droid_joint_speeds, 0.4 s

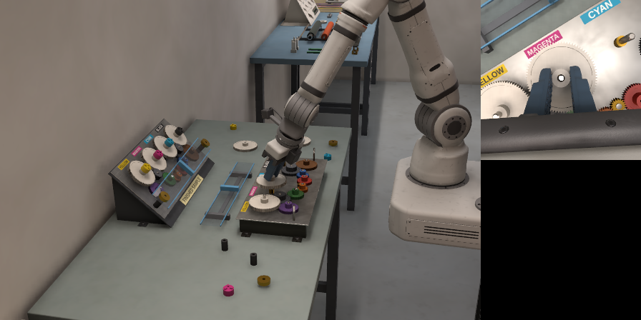R joints -29 18 131 -55 25 102, 483 149 103, 39 -18 -90, -40 -92 1, 19. Torso joints 503. Base. Camera 105 1619 823, 28 -87 -41, -96 -29 -3

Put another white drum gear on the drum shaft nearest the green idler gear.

[0.00, 0.06, 0.01, -0.13, -0.04, 0.14, 1.00, 0.000, 0.000, 0.000, 0.000]
